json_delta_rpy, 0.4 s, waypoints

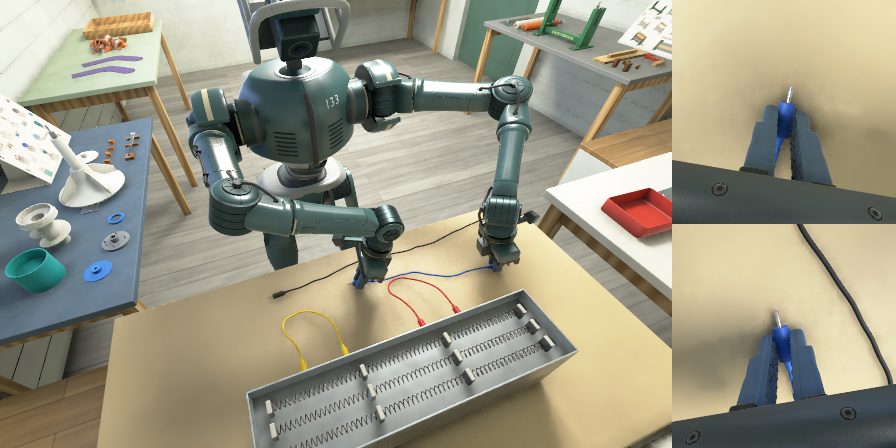R 404 23 14, -5 -25 -97, -98 21 0, 12. L 480 370 14, 5 26 -97, 98 -21 0, 12. Base. Camera 814 -159 696, -66 20 -73, 33 94 -3

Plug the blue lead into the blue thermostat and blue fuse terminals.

{"right": {"position": {"x": -1.0, "y": 2.0, "z": 8.5}, "rotation": {"roll": 0.0, "pitch": 0.0, "yaw": 0.5}, "grip": 0.00}, "left": {"position": {"x": -3.6, "y": -2.0, "z": 8.5}, "rotation": {"roll": 0.0, "pitch": 0.1, "yaw": -0.5}, "grip": 0.00}, "base": {"forward": 0.1, "left": 0.0, "turn_left": 0.0}}
